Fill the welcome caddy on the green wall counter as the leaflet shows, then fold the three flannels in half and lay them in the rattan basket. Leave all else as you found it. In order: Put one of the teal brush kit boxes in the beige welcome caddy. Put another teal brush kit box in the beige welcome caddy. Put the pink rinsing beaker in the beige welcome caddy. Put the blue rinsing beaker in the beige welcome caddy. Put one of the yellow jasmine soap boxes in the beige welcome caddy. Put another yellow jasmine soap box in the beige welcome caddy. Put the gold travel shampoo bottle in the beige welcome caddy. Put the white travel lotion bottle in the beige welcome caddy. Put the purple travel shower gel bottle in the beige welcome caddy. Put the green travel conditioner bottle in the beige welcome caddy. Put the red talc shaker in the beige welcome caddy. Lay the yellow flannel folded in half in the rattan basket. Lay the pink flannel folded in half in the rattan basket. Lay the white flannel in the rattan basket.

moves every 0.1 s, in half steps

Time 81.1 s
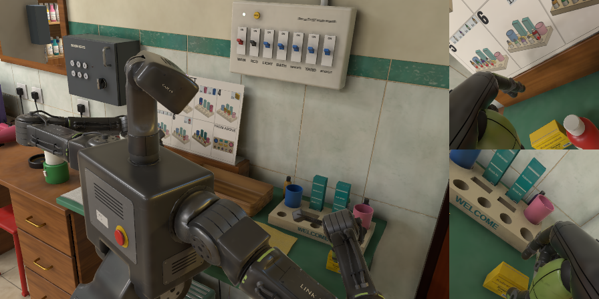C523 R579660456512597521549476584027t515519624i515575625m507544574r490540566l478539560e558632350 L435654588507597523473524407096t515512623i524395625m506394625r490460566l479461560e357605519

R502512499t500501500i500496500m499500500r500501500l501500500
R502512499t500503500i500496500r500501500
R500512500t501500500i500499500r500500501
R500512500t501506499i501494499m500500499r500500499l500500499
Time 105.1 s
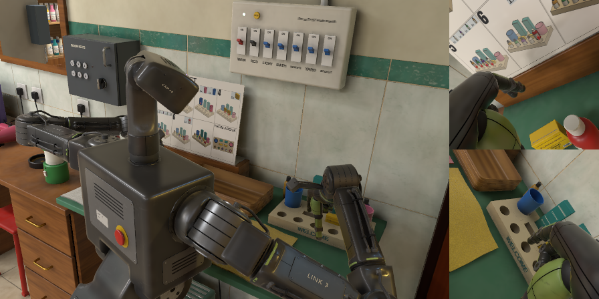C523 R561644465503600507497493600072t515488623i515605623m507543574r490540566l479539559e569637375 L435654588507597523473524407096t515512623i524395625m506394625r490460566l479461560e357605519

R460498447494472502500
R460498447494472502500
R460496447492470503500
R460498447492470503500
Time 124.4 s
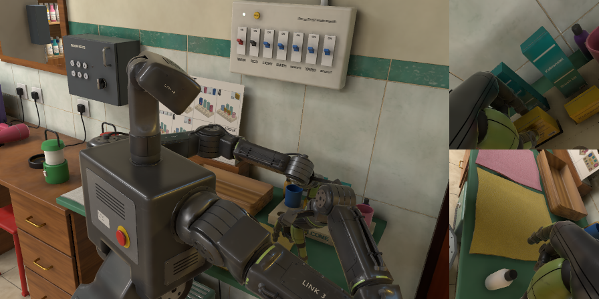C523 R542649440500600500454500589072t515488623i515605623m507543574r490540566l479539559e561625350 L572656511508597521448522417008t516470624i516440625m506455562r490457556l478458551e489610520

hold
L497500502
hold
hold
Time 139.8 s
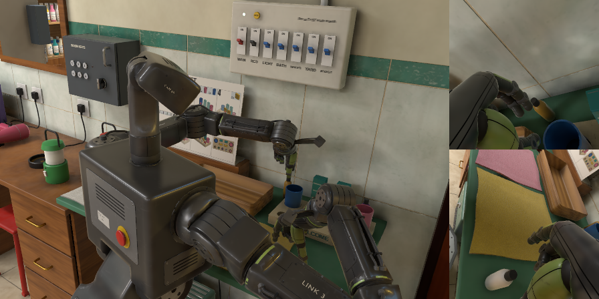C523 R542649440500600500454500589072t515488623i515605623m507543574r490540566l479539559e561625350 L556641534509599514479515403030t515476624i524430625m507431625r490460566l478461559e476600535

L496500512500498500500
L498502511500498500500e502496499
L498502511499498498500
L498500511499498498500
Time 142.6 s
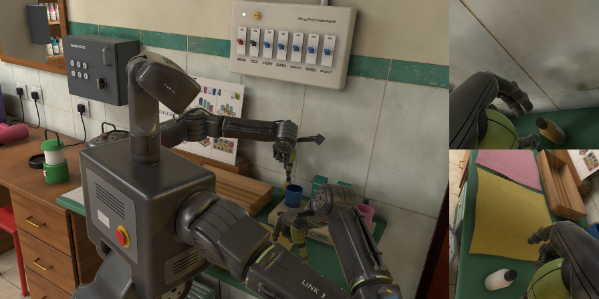C523 R542649440500600500454500589072t515488623i515605623m507543574r490540566l479539559e560625349 L558646550508599512488513402030t515476624i524430625m507431625r490460566l478461559e475603535

L501504509
L501504509
L500504507
hold
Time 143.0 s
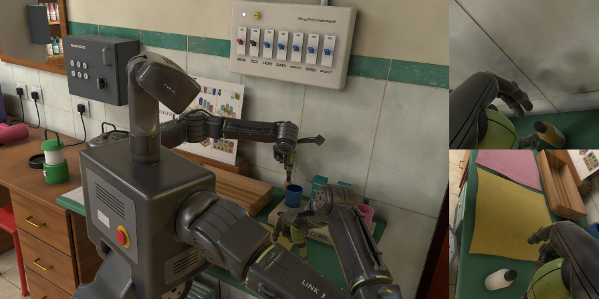C523 R542649440500600500454500589072t515488623i515605623m507543574r490540566l479539559e560625349 L559648551508599512488513402030t515476624i524430625m507431625r490460566l478461559e475604535

L498498501
hold
hold
hold
L497498499
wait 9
L498504501t500499500i500501500
L499510503t500496500m500501500r500500499
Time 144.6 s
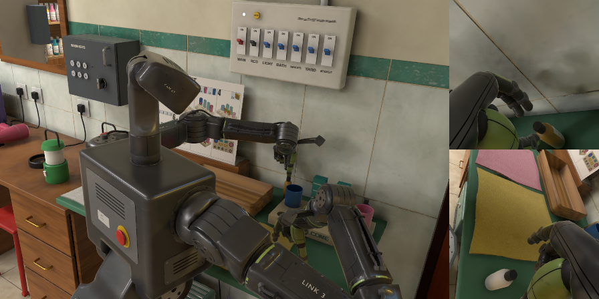C523 R542649440500600500454500589072t515488623i515605623m507543574r490540566l479539559e560625349 L559649552508599512488513402030t515476624i524431625m507431625r490460566l478461559e475604535

L499518503499498498500t501500500i500499500m499500500
L499522503t500495499i500502499m500503499
L498524501500500500500t500501500i500501500m500500501e503506498
L498522501m500500501
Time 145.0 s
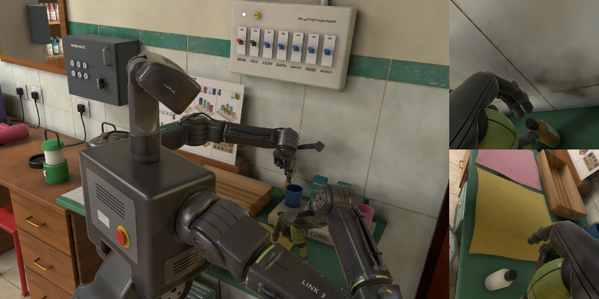C523 R542649440500600500454500589072t515488623i515605623m507543574r490540566l479539559e560625349 L560654552509599512488513402026t515473624i524432625m506432625r490460566l478461559e476606535

L498516501r500500501
L497514499
hold
hold
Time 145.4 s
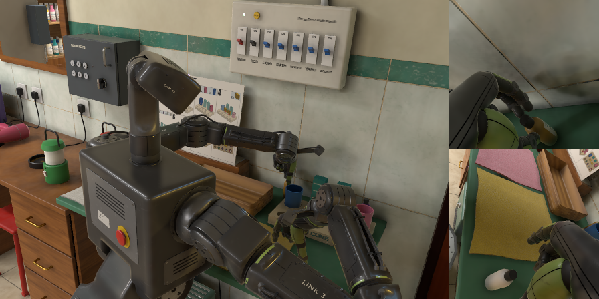C523 R542649440500600500454500589072t515488623i515605623m507543574r490540566l479539559e560625349 L560657552509599512488513402028t515475624i524432625m506432626r490460566l478461559e476608534

Lt500495500i500504500m500506499
hold
Li500505500m500506500
Lt500496500i500505500m500505500
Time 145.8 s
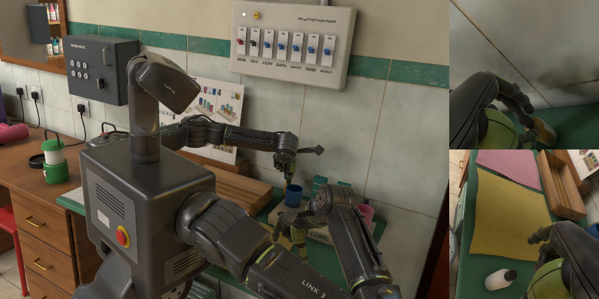C523 R542649440500600500454500589072t515488623i515605623m507543574r490540566l479539559e560625349 L560657552509599512488513402018t515470624i524437625m506438625r490460566l478461559e476608534

Li500505500m500505500
Lt500501500i500505500m500500499
Li500505500m500499500
Lt500494498i499501499m500503499r500500499
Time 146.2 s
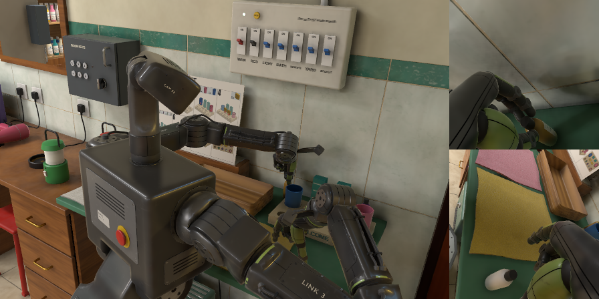C523 R542649440500600500454500589072t515488623i515605623m507543574r490540566l479539559e560625349 L560656552509599512488513402016t515471624i524441626m506439625r490460566l478461559e476608534

Lt501488497i499502498m500506498r500500497l501499498
Lt501491498i499500499m500504499
Lt501492498i500503499m500504498r500500497l501500497
Lt501491498m500506498r500500497l500500498
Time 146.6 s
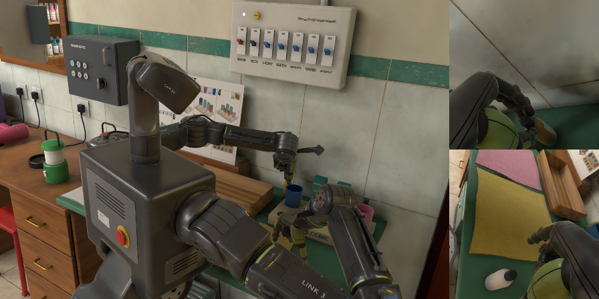C523 R542649440500600500454500589072t515488623i515605623m507543574r490540566l479539559e560625349 L560657552509599512488513402014t515468624i524440625m506440625r490460563l479460556e476608534

Lt501490498i499505499r500500497l500500498
Li499504499r500500497l500500498
Lm500507497r500500497l500499498
Ll500499498
Lr500499497l500499498
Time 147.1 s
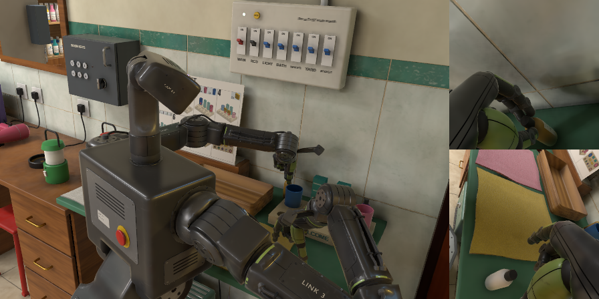C523 R542649440500600500454500589072t515488623i515605623m507543574r490540566l479539559e560625349 L560656552509599512488513402013t515468624i524440625m507440626r490460558l478459553e476608534

hold
hold
Lm499507497r499499499l500499499
hold
hold
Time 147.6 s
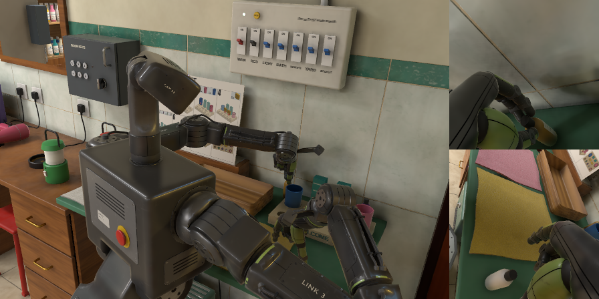C523 R542649440500600500454500589072t515488623i515605623m507543574r490540566l479539559e560625349 L560656552509599512488513402013t515468624i524440625m506440626r490459556l478458551e476608534

Lr500498499
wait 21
Lt500490497
hold
hold
L494482499
L493464497
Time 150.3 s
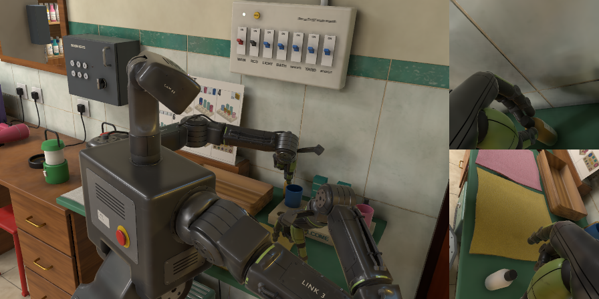C523 R542649440500600500454500589072t515488623i515605623m507543574r490540566l479539559e560625349 L560655552509599512488513402013t515468624i524440625m506440626r490457556l478458551e476607535

L492444498
L489432495
L485428488
L482432481e494462502
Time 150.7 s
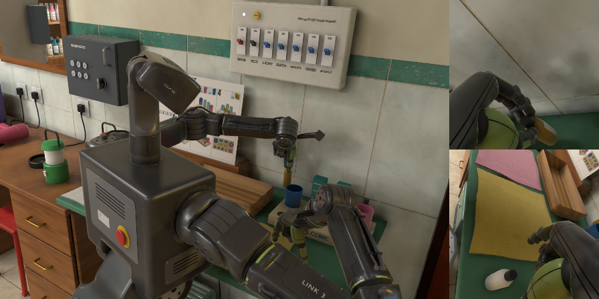C523 R542649440500600500454500589072t515488623i515605623m507543574r490540566l479539559e560625349 L558642550509599512488513402013t515468624i524440625m506440626r490457556l478458551e475601536

L479438476e496462501
L476442471
L476456461500508500500
L479470449500516500500
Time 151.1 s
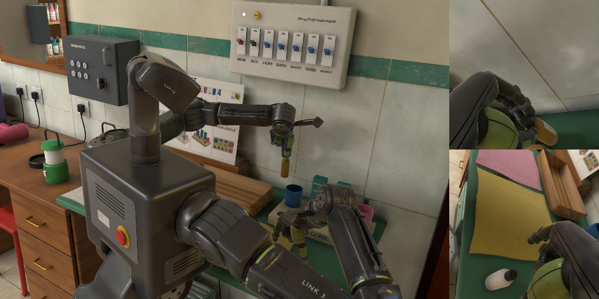C523 R542649440500600500454500589072t515488623i515605623m507543574r490540566l479539559e560625349 L554631544509599512486514402013t515468624i524440625m506440626r490457556l478458551e472594537

L480488441500522500500t500490497m500508496
L483498434498526501500t500488497m500509496
L484502432497528499500
L484502432497528499500t500488496i499505498e493498504
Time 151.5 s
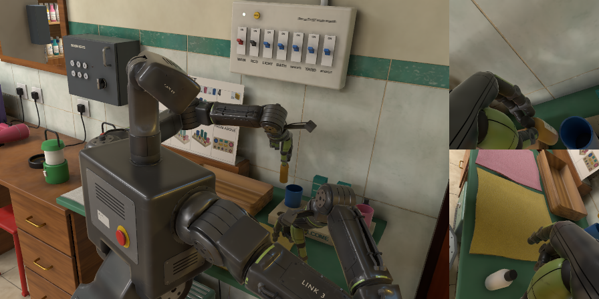C523 R542649440500600500454500589072t515488623i515605623m507543574r490540566l479539559e560625349 L551629529512599510468513406013t515468624i524440625m506440626r490457556l478458551e470595539

L485504433498528501500t500487496e497498502
L485506433500528500500e502500499
L489518443500522500500
L491532458498514501500
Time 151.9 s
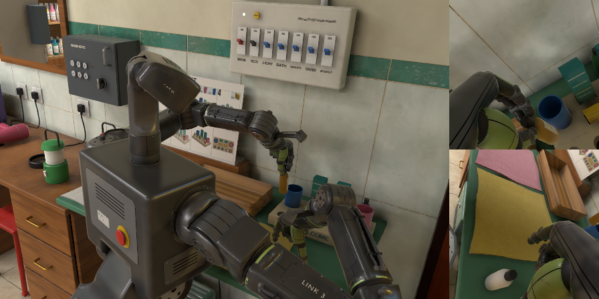C523 R542649440500600500454500589072t515488623i515605623m507543574r490540566l479539559e560625349 L548632515513599508450513414013t515468624i524441625m506440626r490457556l478458551e469595539

L497548473497508499500
L502558484
L501552490500500500500
L500538493
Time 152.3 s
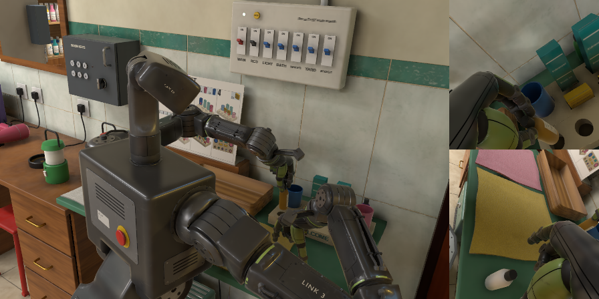C523 R542649440500600500454500589072t515488623i515605623m507543574r490540566l479539559e560625350 L548643511513599506447512416013t515468624i524441625m506440626r490457556l478458551e471602539

L499518496
Li499504499m499510495
hold
hold
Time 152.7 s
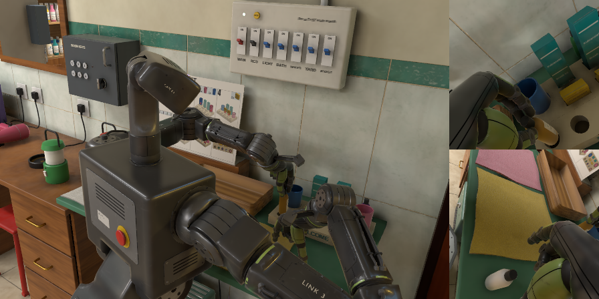C523 R542649440500600500454500589072t515488623i515605623m507543574r490540566l479539559e560625349 L549646510513599506447513416013t515468624i524441625m506440625r490457556l478458551e471603538

hold
hold
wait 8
L497500499502500503500
L497504499503500505500
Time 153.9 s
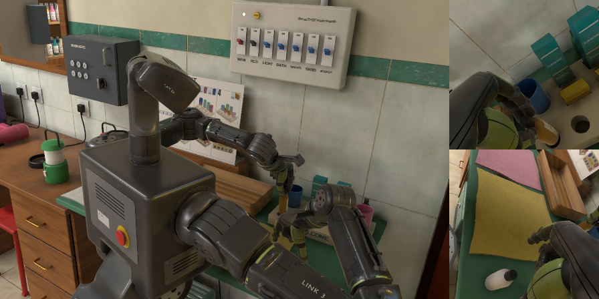C523 R542649440500600500454500589072t515488623i515605623m507543574r490540566l479539559e560625349 L549646510512599507447512416013t515468624i524441625m506440625r490457556l478458551e472603538

L497506499502500503500
L497506499
hold
hold
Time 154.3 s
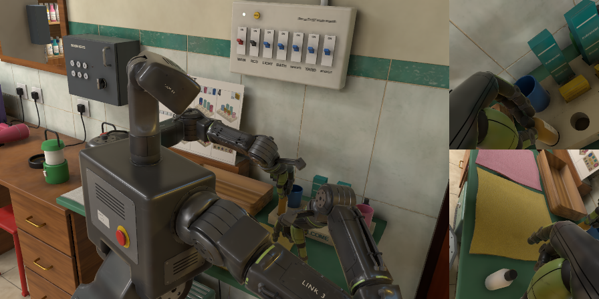C523 R542649440500600500454500589072t515488623i515605623m507543574r490540566l479539559e560625349 L549648510511599508447512416013t515468624i524441625m506440625r490457556l478458551e472604537

hold
hold
hold
L497498502
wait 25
L497498499
L497500499
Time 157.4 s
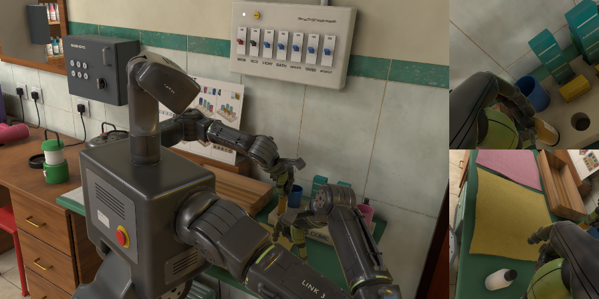C523 R542649440500600500454500589072t515488623i515605623m507543574r490540566l479539559e560625349 L549648510511599508447512416013t515468624i524441625m506440625r490457556l478458551e472604538

L497502499
L497504499
L497506499e500496500
L497506499
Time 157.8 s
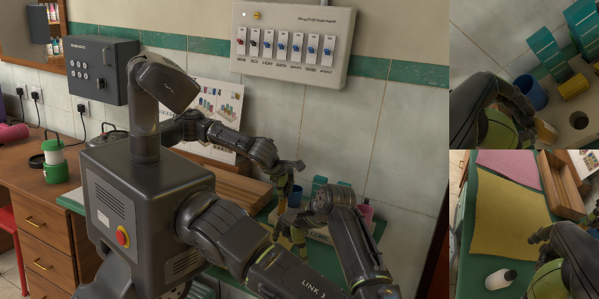C523 R542649440500600500454500589072t515488623i515605623m507543574r490540566l479539559e560625349 L549649510511599508447512416013t515468624i524441625m506440625r490457556l478458551e472604538

L496506501
L496506501
L498506501
L498506501
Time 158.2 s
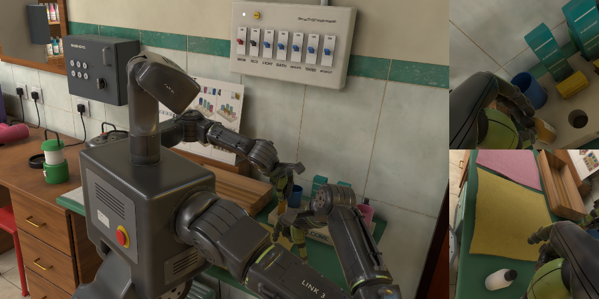C523 R542649440500600500454500589072t515488623i515605623m507543574r490540566l479539559e560625349 L549651510511599508447512416013t515468624i524441625m506440625r490457556l478458551e472604538

L497508499
L497508499
L497506499
L496506501
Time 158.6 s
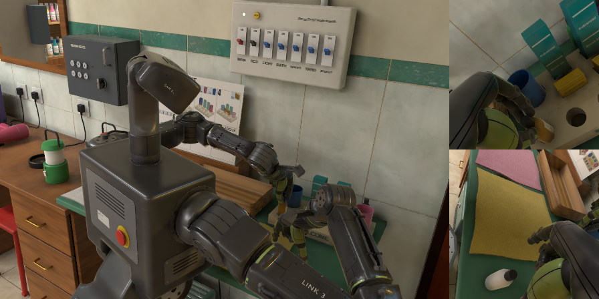C523 R542649440500600500454500589072t515488623i515605623m507543574r490540566l479539559e560625349 L549653510511599508447512416013t515468624i524441625m506440625r490457556l478458551e472606538

L496508501
L497508499
L497506499
L497498499
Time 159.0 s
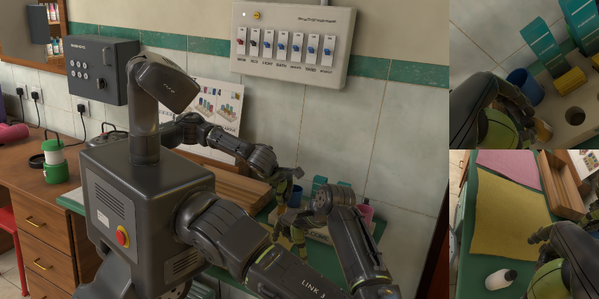C523 R542649440500600500454500589072t515488623i515605623m507543574r490540566l479539559e560625349 L549654510511599508447513416013t515468624i524440625m506440625r490457556l478458551e472607538

hold
L498498501
hold
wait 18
Lt499487496
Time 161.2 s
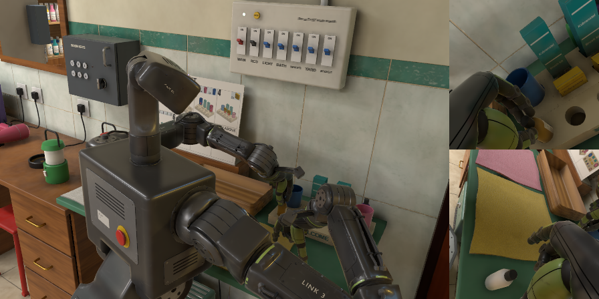C523 R542649440500600500454500589072t515488623i515605623m507543574r490540566l479539559e560625349 L549654510511599508447512416013t515468624i524440625m506440625r490457556l478458551e472606538

hold
hold
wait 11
Li500503499m500509496
Lt500494498i500502499m500504498
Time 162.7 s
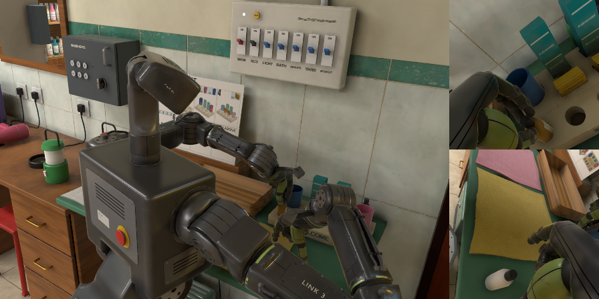C523 R542649440500600500454500589072t515488623i515605623m507543574r490540566l479539559e560625349 L549654510511599508447512416013t515468624i524441625m506440625r490457556l478458551e472606538

Lt500501500i500499500m500499500
Lt500503500i500498500m500498500
Lt500504500i500496500m500496500
Lt500507500i500492500m500492500r500502502l500501502
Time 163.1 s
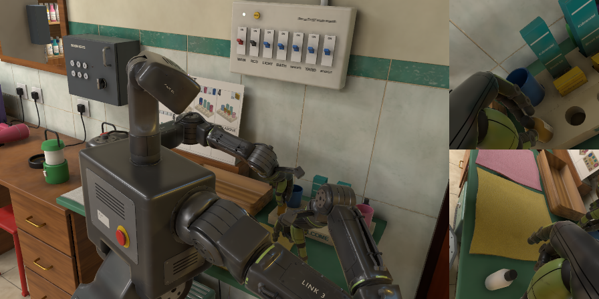C523 R542649440500600500454500589072t515488623i515605623m507543574r490540566l479539559e560625349 L549654510511599508447512416018t515471624i524438625m506438625r490457556l478458551e472606538

Lt500504500i500494500m500494500r500501504
Lr500503505l501502505
Li500499500r500501506l500501504
L496484501t500512500i500487500m500488500r500500504l500500503
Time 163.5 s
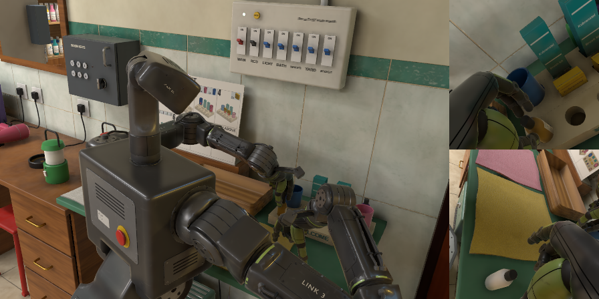C523 R542649440500600500454500589072t515488623i515605623m507543574r490540566l479539559e560625349 L549654510511599508447512416028t515475624i524432625m506432625r490460562l478460556e472607538

L494464499t500515500i500484500m500484500r500499503l500500502
L485450503500502500500r500500502
L469444511499504503500r500500502l501500501
L451448523499504506500l501500501
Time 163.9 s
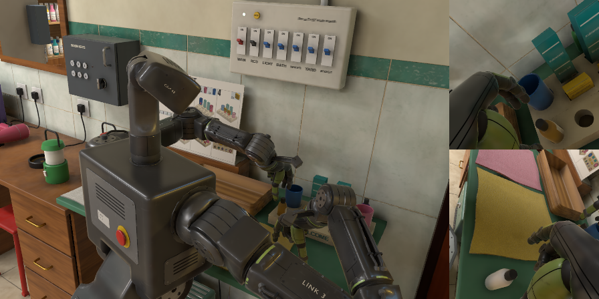C523 R542649440500600500454500589072t515488623i515605623m507543574r490540566l479539559e560625349 L546645511510599508446512417058t514489624i524417625m506416625r490459565l478460558e470602539

L434460531500506507500r500500501e446474534
L426470537500508507500l500501501e433478537
L424476541500508507500e426486537
L425484542499508506500e419492534
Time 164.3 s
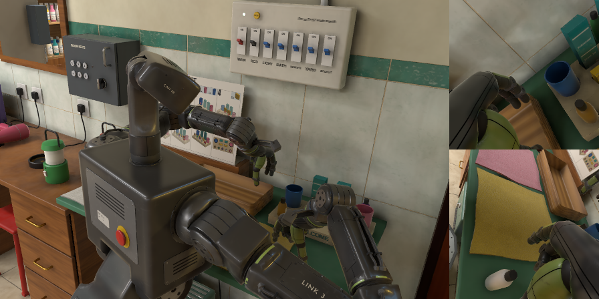C523 R542649440500600500454500589072t515488623i515605623m507543574r490540566l479539559e560625349 L530638519506600507441509420059t514490624i524416625m506416625r490460566l478461559e455598547

L426492547498510504500
L426498551498510504500
L426502551499510503500
L426504551498510501500
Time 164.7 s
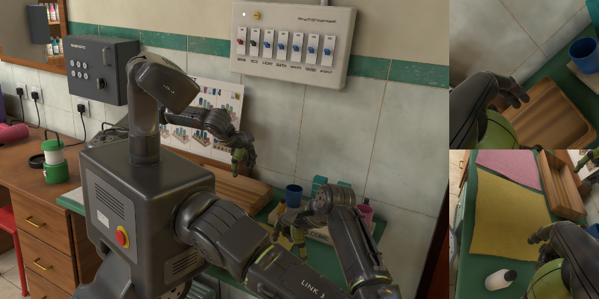C523 R542649440500600500454500589072t515488623i515605623m507543574r490540566l479539559e560625349 L515638530504600506435507424059t514490624i524416625m506416625r490460566l478461559e434599554

L426504551497510502500
L426504551497510502500
L426504551498510501500
L426504551499510503500e387504481
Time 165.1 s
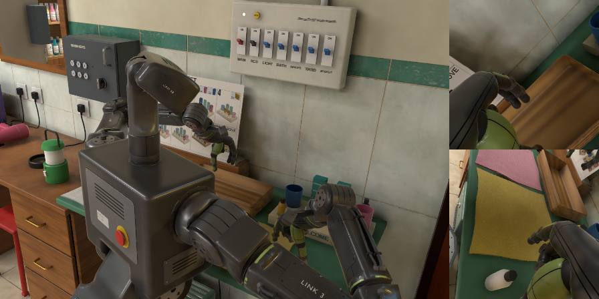C523 R542649440500600500454500589072t515488623i515605623m507543574r490540566l479539559e560625349 L499639541503600504429505430059t514490624i524416625m506416625r490460566l478461559e409603553

L426504551498510504500
L426504551497510502500
L427504553498510501500
L429504552498510501500
